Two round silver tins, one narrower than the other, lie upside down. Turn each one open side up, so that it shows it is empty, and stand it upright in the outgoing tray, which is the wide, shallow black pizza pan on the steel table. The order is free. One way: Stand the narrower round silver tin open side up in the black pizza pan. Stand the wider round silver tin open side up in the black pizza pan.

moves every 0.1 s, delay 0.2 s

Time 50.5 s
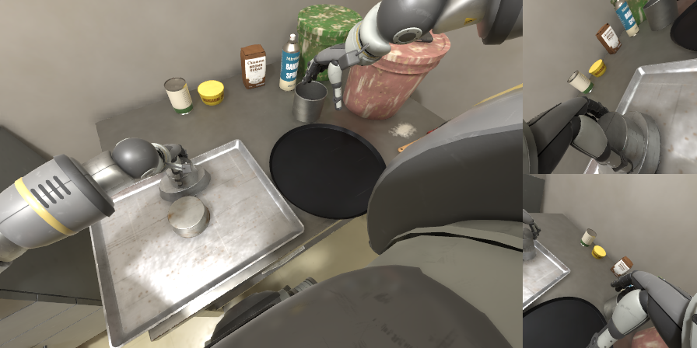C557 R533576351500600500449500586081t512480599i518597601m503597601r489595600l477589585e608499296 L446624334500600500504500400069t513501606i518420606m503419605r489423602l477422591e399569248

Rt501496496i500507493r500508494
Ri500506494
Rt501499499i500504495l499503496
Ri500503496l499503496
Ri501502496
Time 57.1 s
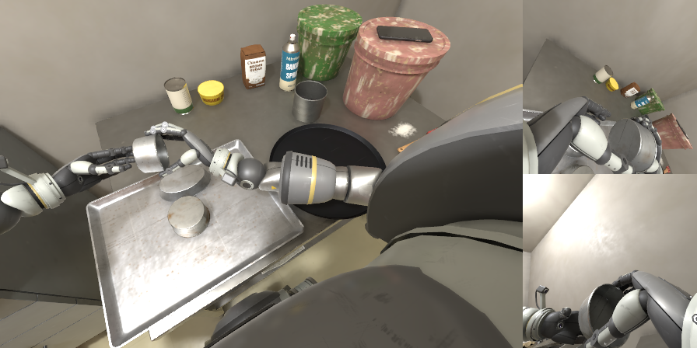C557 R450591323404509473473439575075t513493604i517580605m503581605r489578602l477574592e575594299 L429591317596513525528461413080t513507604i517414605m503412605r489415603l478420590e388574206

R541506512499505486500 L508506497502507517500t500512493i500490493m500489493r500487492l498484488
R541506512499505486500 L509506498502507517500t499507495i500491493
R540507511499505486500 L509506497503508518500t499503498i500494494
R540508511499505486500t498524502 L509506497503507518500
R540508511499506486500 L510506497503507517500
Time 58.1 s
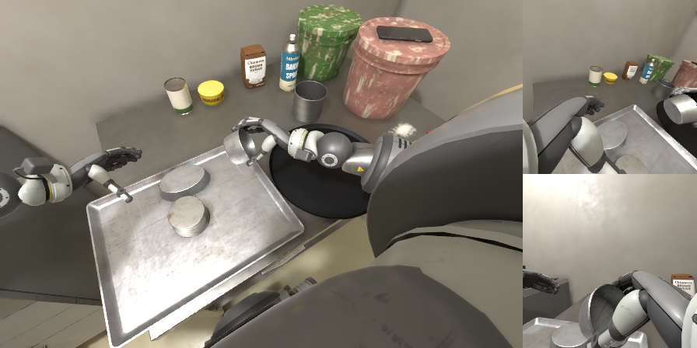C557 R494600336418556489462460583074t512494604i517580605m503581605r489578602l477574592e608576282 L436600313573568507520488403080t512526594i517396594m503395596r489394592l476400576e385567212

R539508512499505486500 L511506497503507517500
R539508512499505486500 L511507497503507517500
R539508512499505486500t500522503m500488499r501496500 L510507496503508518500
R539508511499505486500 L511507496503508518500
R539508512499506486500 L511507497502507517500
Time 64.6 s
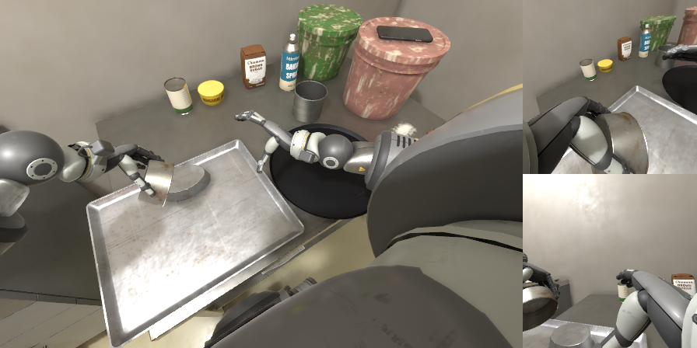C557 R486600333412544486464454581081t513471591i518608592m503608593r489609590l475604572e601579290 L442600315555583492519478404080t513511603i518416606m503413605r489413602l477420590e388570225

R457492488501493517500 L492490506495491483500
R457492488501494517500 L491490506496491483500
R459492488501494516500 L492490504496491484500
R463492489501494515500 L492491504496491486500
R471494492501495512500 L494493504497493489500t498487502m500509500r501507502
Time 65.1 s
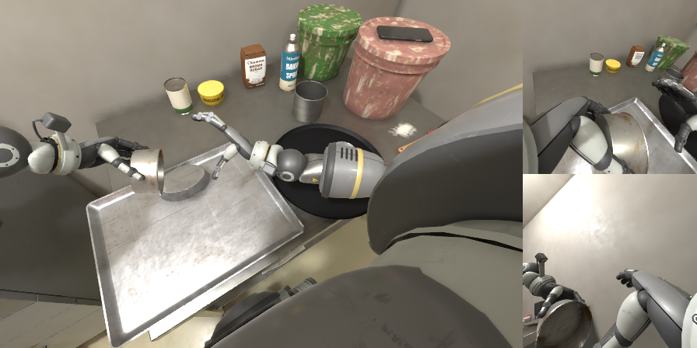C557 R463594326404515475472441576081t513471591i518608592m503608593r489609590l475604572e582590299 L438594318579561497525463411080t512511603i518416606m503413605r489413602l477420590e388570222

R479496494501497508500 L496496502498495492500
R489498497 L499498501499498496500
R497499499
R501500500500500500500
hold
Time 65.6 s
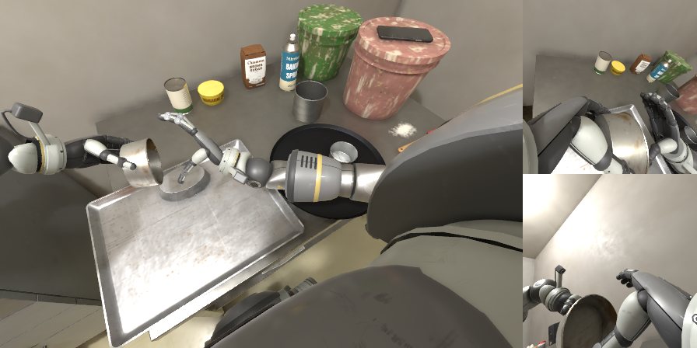C557 R451591323405500470476436573081t513471591i518608592m503608593r489609590l475604572e571594301 L436591320587549502527455415080t513511603i518416606m503413605r489413603l477420590e389571222

R500500500
R499500500t500502501i500497502m500499501r500498501l501498502 Lt498488502i499507502m501511501r501507501
R493502497t500505504i500493505m500496504r500495504l501496505 L500499500
R487504493m500496504l501496504
R484505491i500494504m500495504r500496503l501497503
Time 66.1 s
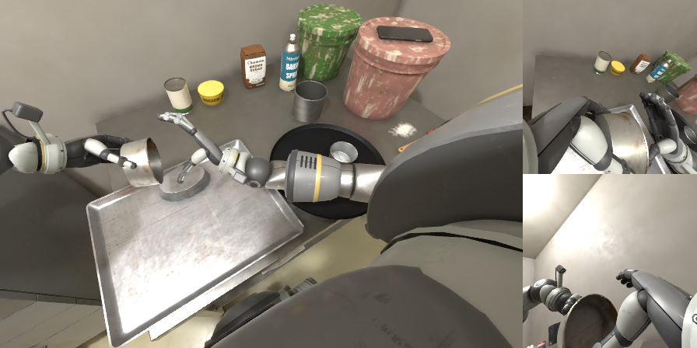C557 R450591323405500470477436573081t513473592i518605594m503607594r489607591l475602574e570595301 L436591320587549502527455415080t513511603i518416606m503413605r489413603l477420590e388571222

R484505491i500495504m500494504r500495504l501496504
R485504492t500501501i500495503m500494504r500495503
R488503494t500502501i500495503m500495503r500495503l500496504
R493502497t500503502i500494503m500495503r500495503l500495504
R498501499t500504503i500495503m500495503r500496503l500495504
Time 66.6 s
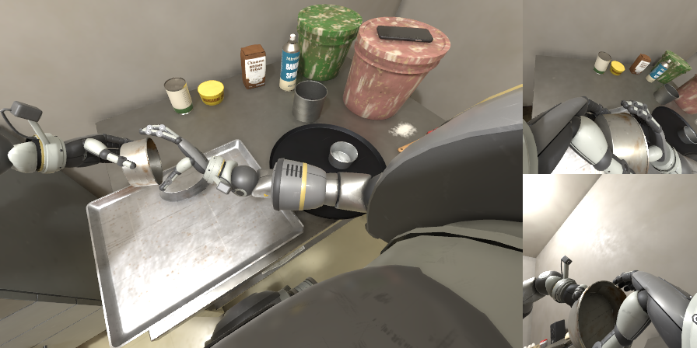C557 R442593318405500470477436573081t513477596i517596600m503599600r489599596l476596580e563599299 L436591320587549502527455415080t513511603i518416606m503414605r489413603l477420590e388571222

Ri500501500m500495503r500496503
Rt500499499i500501499m500495503r500496503l500496503
Rm500495502r500495503l500494504
Rm500495501r500494502l500494504
Rm500495501r500494501
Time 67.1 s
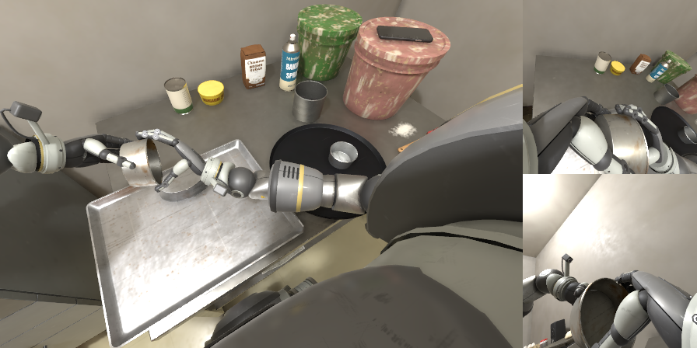C557 R441594318405500470476436573081t513478597i518596600m503591605r489593601l476589585e563599299 L436591320587549502527455415080t512511603i518416606m503414605r489413603l477420590e388571222

Rt500505502i500498501m500499500r500498500l501500500 L500500500
Rt500513506i500493503m500497501l500501499
Rt500521508i500489504m500494501
Rt500519506i500489503m500491501
Rt499518505i499488503m500489501r500499500
R499499500t499516504r500495501 Lt499491502i499504501m500507501r501504501
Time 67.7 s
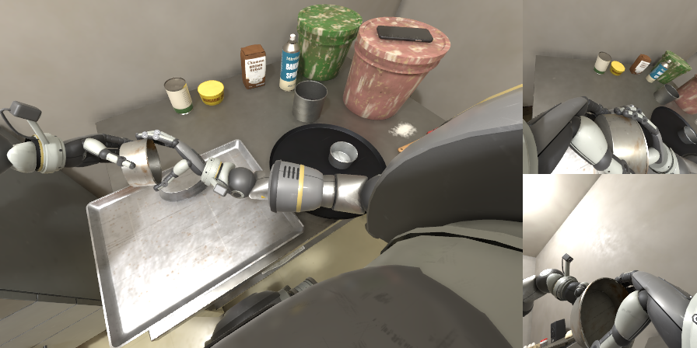C557 R442594318405500470476436573081t514484600i518594601m503591605r489589602l477584588e563599299 L436590320587549502527455415080t513511603i518416606m503414605r489413603l477420590e388571222

Rm501488502r500494501 Lt499497501i500501500m500502500r500501500l500499500
R499498500t498514503 L501500499t499500500i500499500m500499500r500499500
R499497501 L501499499t499500500
R501497501t496514503r501497501 L500499499t500499500m500499500r500499500l500499500
R511499504500500497500 L491501497t499500500i500499500m500499500r500499500l500499499
R524501508501501493500 L480503493t499502499i500497498m500497499r500497499l500497499
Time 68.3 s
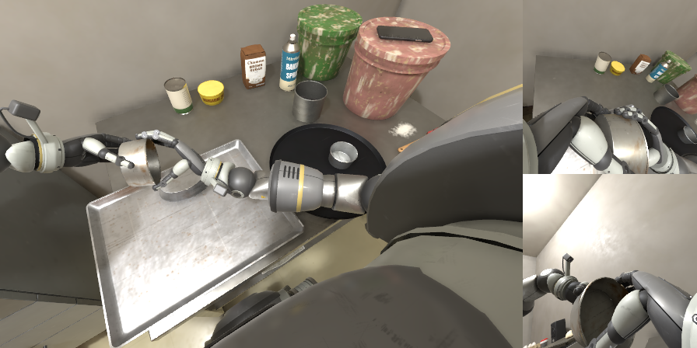C557 R441593318405501469476436573081t515484601i518592601m503591605r489588602l477584588e563599299 L436590320587549502527455415080t513514602i518415606m503412605r489412603l477419589e388571222

R535503512501503488500t496513503r501495501 L471502490t499505498i500490495m500493497r500493496l499493497
R540505514502503484500 L468500489t500506496i500488493m500491495r500490494l499488493
R541506514502503483500t497512502m500488501 L472500491t500507495i500486492m500489493r500489494l499486491
R540507514502503483500 L480501494t498507495i500489493m500490493r501491494l499487489
R538508514502504482500 L490500497t500505497i500493496m500494496r500493495
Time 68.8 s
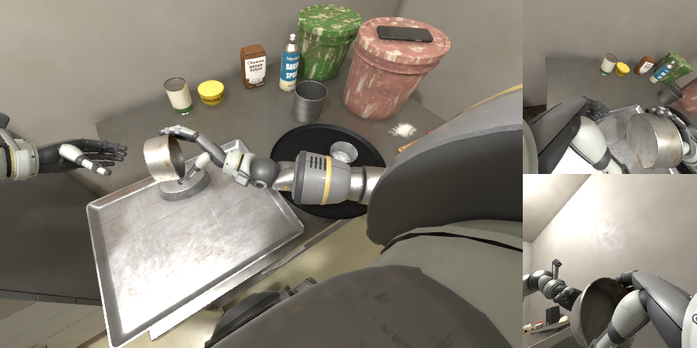C557 R457595324406520473466440572081t513484601i518592601m503591605r489588602l477584588e582590299 L423591316587549502527455415080t512519599i518405600m503404602r489404598l477411585e386569215

R537507514503504482500t496510502m501487501 L497499499i500498499r500497498
R537508513502503482500 Lt501501499
R536508514502503482500 Ll500499500
R536508514502504482500
R536508514503504482500
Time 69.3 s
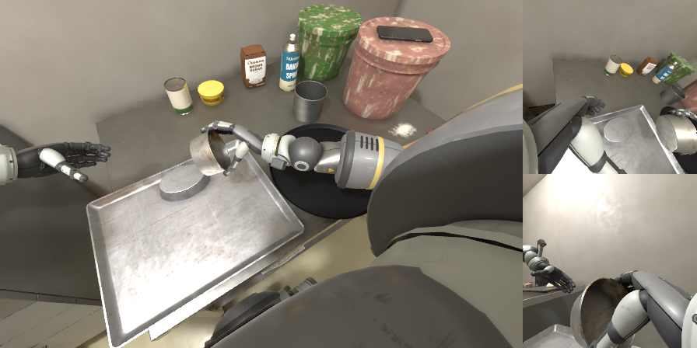C557 R478601331416551480453451573081t513484600i518592601m503590605r489588602l477585587e599576297 L420591314587549502527455415080t512525595i518397596m503397596r489396593l476400575e386568215

R536508514503503482500 L500500500
R536509514502503482500
R535509514502503482500
R535509514502503482500
R536509514502504482500
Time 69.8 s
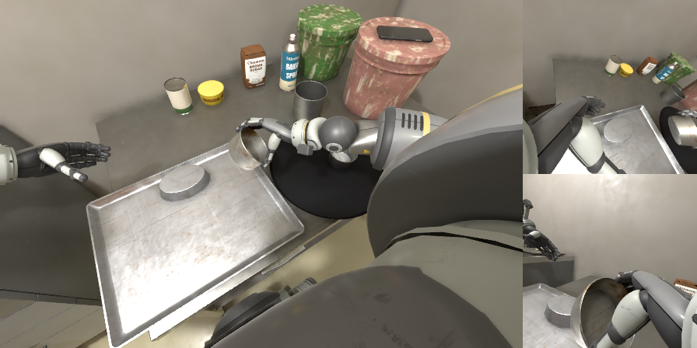C557 R499606339437577488443466575081t513484600i518592601m503590605r489588602l477585587e609560296 L420591315587549502527455415080t513525595i518397596m503397596r489396594l476400576e386568215

R536509514502504482500
R535510513503503482500
R533512513503503482500
R531515512502504482500t498510503i500490504r501495501
R528519511502504482500
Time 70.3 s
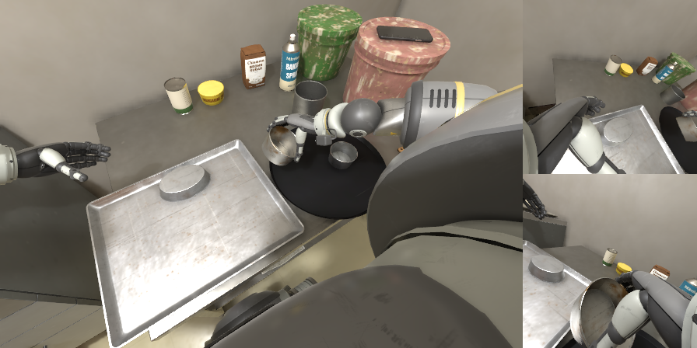C557 R519612346466594495439482577081t513484600i518592601m503590605r489588602l477585587e613543299 L420591315587549502527455415080t513525595i518397596m503397596r489396594l476400576e386568215

R520529508502504483500
R510536505502503485500
R502533501501502489500
R499526500501501493500
R499517500
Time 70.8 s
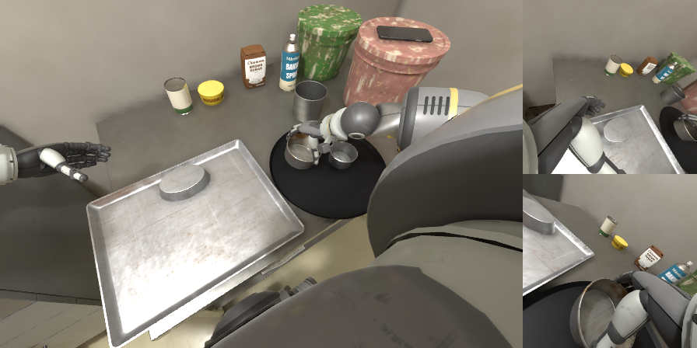C557 R530626351495600499441498581081t513482600i518592602m503590605r490587602l477585587e610557296 L420591314587549502527455415080t513525595i518397596m503397596r489396594l476400576e386568215

R500511500
hold
R500506499500500500500
hold
R501505499
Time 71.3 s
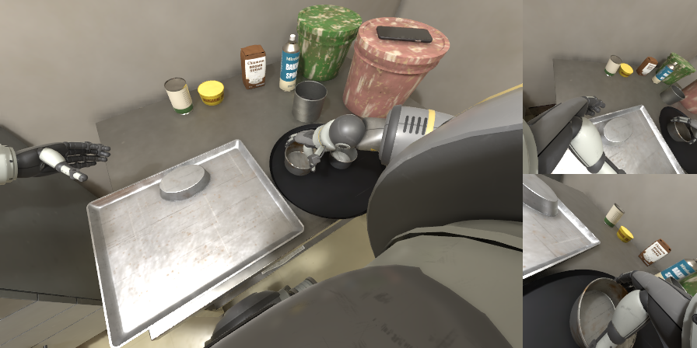C557 R530632351500600499442500581081t514482600i519593602m503589605r490587602l477585587e609562296 L419591315587549502527455415080t513525595i518397596m503397596r489396594l476400576e386569215

Rt499510503i499491503m500492502r500497501
Rt499503501i500497501m500497501r500499500l500501500
Rt500499500i500501500m500501500r500501500
hold
Rt500499499i500499500r500501500
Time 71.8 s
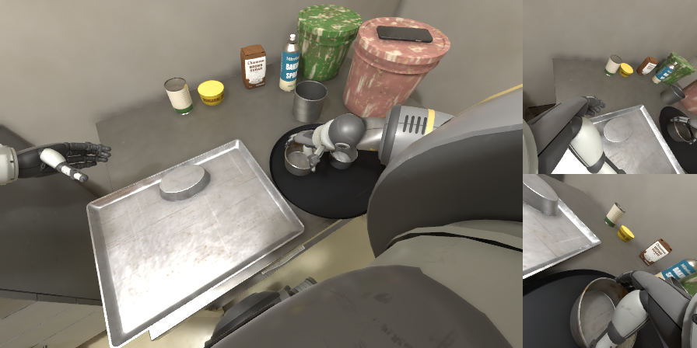C557 R530632351500600499442501581081t514481600i519595601m503591605r489588602l477586587e609562296 L420591315587549502527455415080t513525595i518397596m503397596r489396594l476400576e386569215

Rt499500499i500498500m500500499r500501500l500501499
Rt499498498i500500499m500503498r500503500l500502499
Rt497496497i499506496m500509494r500508496l500507495
Rt502493494i499512491m500512492r501511494l500510493
Rt498496496i499510493l500511491
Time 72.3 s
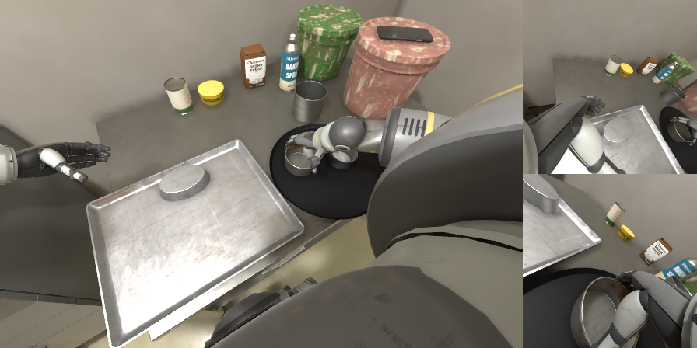C557 R530633350500600499442500581081t514477597i519597599m503595603r489592601l476589585e609563295 L420591314587549502527455415080t513525595i518397596m503397596r489396594l476400576e386568215

Rt499499499i499504497r500509494l499509492
Rt498502501i500499501
Rt500502501i500497502
hold
R500498500i500499501
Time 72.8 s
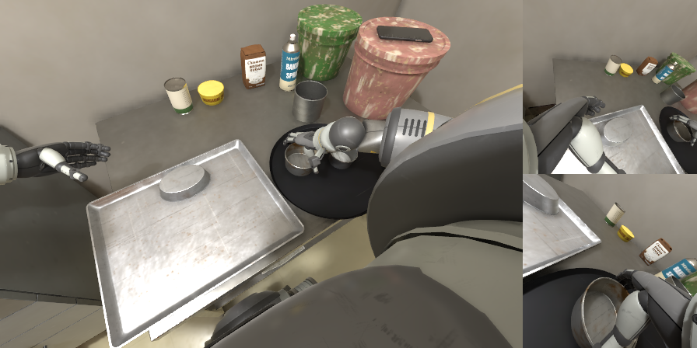C557 R530633350499600500442500581081t513474594i518605594m503604596r490605593l476599577e609563295 L420590315587549502527455415080t513525595i518397596m503397596r489396594l476400576e386568215

R500490500
R500479500
R500467500
R500459501
R500458500
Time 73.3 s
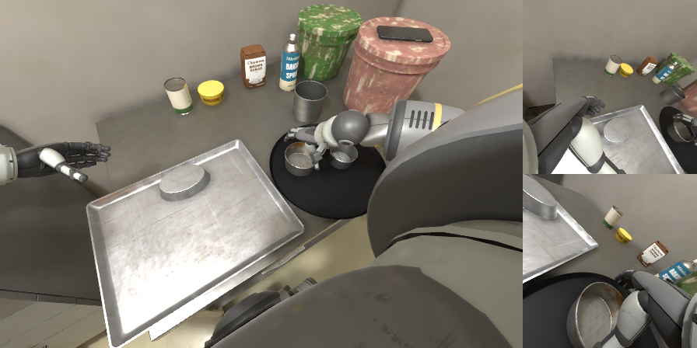C557 R530625350499600500442500581081t513475594i518604595m503604596r489605593l476600576e611555297 L420591314587549502527455415080t513525595i518397596m503397596r489396594l476400576e386568215

R500462500
R500470500
R500479500
R500489499
hold
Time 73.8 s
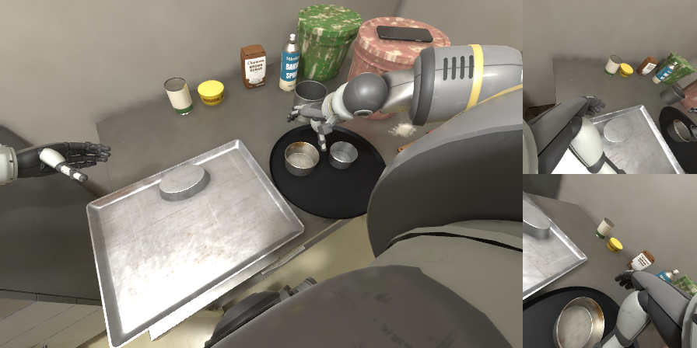C557 R530607351499600500442500581081t513475594i518604595m503604596r489605593l476600576e611531304 L420591315587549502527455415080t513525595i518397596m503397596r489396594l476400576e386568215

hold
hold
hold
hold
hold
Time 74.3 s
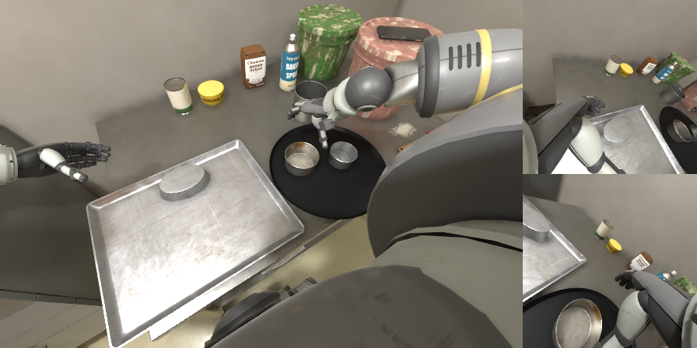C557 R530606350499600500442500581081t513475594i518604595m503604596r489605593l476600576e610528304 L420591315587549502527455415080t513525595i518397596m503397596r489396594l476400576e386568215

hold
hold
hold
hold
hold
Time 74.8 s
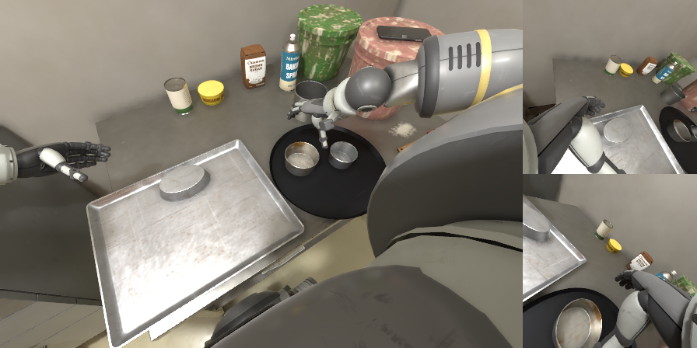C557 R530606350499600500442500581081t513475594i518604595m503604596r489605593l476600576e610528304 L420591315587549502527455415080t513525595i518397596m503397597r489396594l476400576e386568215

done
